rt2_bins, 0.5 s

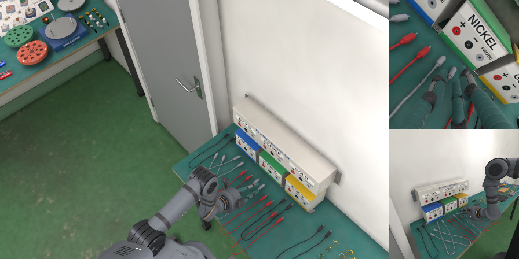R 266 -478 841, 3 -88 -47, -1 -47 88, 25. Base. Camera -430 100 2564, 53 -27 -80, -60 -79 -14

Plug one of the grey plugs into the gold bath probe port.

0 126 119 125 128 128 128 205 128 128 128
